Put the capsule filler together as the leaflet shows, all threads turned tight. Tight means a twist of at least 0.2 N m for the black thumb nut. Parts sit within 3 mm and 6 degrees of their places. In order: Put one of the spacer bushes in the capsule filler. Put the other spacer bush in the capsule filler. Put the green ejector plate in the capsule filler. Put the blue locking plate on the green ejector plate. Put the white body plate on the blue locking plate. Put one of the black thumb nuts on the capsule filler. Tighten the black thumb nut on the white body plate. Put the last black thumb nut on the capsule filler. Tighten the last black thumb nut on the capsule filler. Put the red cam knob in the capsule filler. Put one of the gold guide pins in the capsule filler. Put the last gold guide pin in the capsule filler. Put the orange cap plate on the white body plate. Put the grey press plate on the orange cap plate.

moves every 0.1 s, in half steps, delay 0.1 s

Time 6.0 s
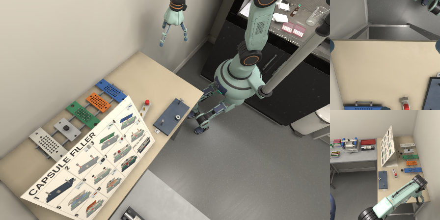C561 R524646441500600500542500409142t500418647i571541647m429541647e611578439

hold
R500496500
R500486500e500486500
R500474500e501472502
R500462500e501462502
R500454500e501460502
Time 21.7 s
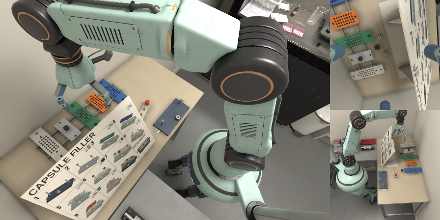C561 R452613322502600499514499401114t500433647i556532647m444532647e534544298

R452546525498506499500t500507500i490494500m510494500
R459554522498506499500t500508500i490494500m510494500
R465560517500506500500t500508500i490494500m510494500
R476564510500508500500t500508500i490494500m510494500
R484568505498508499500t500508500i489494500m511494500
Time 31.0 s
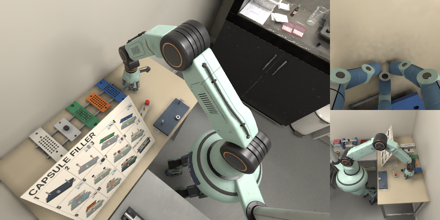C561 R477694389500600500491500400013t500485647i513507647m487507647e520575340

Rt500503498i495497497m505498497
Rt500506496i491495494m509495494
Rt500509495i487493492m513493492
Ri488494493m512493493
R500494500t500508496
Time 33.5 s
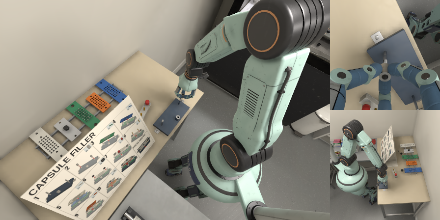C561 R544673369500600500489500401010t500487646i511506647m488506647e557541320

hold
R499500502
hold
hold
R498504499
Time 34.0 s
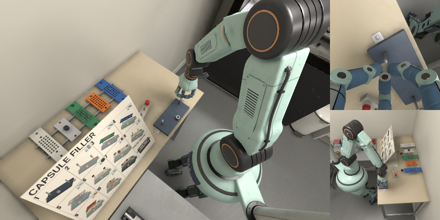C561 R544673369500600500489500401010t500487646i511506647m488506647e557541320

R497506498499500502500
R495508496
R496508499499500502500
hold
hold
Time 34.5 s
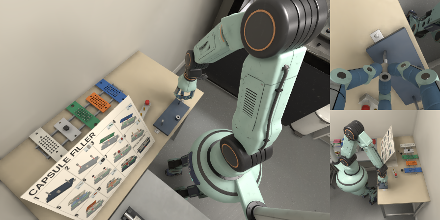C561 R543675368499600499489499401010t500487646i511506647m488506647e556541321

hold
R501502498
R501504498
R500508500499500502500
R500510500
R500510500
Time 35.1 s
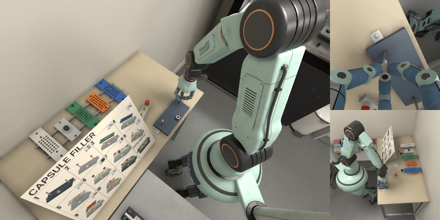C561 R543676368499600499490499401010t500487646i511506647m488506647e556542322

R500510500
R500510500
R500510500
R501510498
R501510498
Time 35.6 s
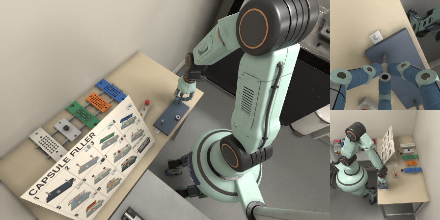C561 R543679368498600498490498401010t500487646i511506647m488506647e555543324

R500508500
R497504500
R499502502
R502502501
R503502500
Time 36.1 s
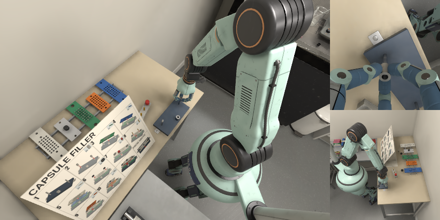C561 R543681368498600498490498401010t500487646i511506647m488506647e554544326

hold
R500502497
hold
R497502500
hold
